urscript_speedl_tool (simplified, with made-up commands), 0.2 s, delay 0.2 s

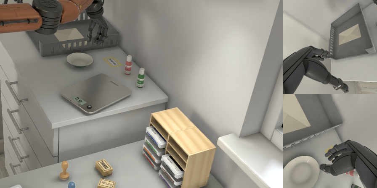R -90 877 1668, -25 94 -24, 68 35 64, 20, tips 12 23 105, 18 56 105, 3 56 105, -10 56 102. L -405 770 1676, 0 100 0, -42 0 -91, 81, tips 13 10 103, 18 -89 104, 3 -89 105, -11 -90 102. Camera 973, 7 55 83, 99 -12 0

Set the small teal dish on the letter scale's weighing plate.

right: speedl(in_tool([0.010, 0.022, 0.046, 0.02, -0.01, -0.02]), a=5)
right: rq_move(193)
right: set_thumb([0.000, 0.000, 0.000])
right: set_index([0.000, 0.000, 0.000])
right: set_middle([0.000, 0.000, 0.000])
right: set_ring([0.000, 0.000, 0.000])
left: speedl(in_tool([0.000, 0.000, 0.000, 0.00, 0.00, 0.00]), a=5)
left: rq_move(0)
left: set_thumb([0.000, 0.000, 0.000])
left: set_index([0.000, 0.000, 0.000])
left: set_middle([0.000, 0.000, 0.000])
left: set_ring([0.000, 0.000, 0.000])
